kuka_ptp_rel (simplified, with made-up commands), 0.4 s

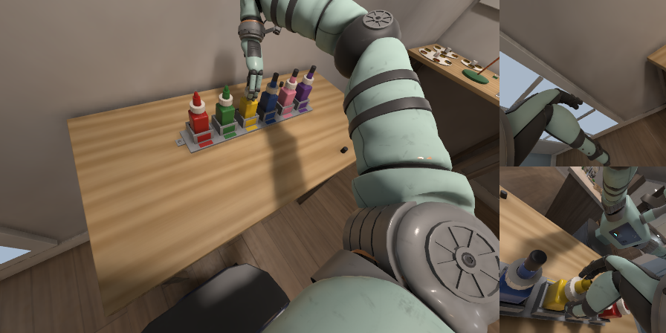R joints 115 64 -101 54 -106 152 -22, 565 -331 119, 0 1 -100, -90 43 1, 46, tips 12 10 104, 18 69 105, 4 69 105. L joints 120 115 -64 120 131 -112 88, 442 388 284, 0 0 -100, -95 -30 0, 81, tips 13 10 103, 18 -89 104, 3 -90 105. Torso joints 119. Base. Camera 217 -46 406, 38 -41 -83, -53 -83 17

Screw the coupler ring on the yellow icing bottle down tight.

R: PTP_REL {A1 11.00, A2 -4.81, A3 -15.96, A4 10.38, A5 -8.77, A6 -4.44, A7 -36.37}
L: PTP_REL {A1 0.01, A2 -0.02, A3 0.03, A4 0.01, A5 0.03, A6 -0.05, A7 0.06}
